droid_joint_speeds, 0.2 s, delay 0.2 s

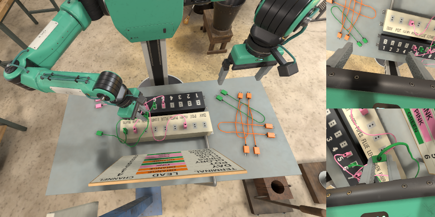R joints 80 37 -79 110 84 -74 0, 559 -55 251, 12 37 -92, 95 -31 0, 24. L joints 119 52 -102 105 110 -97 52, 545 278 416, 0 0 -100, 0 -100 0, 110. Torso joints 690. Camera 818 36 818, -44 -2 -90, 9 99 -7

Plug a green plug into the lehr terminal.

[-0.35, -0.04, -0.03, -0.26, 0.07, 0.31, -0.76, 1.00, 0.00, 0.00, 0.00, 0.00, 0.00, 0.00, 0.00, 0.00, 0.001]
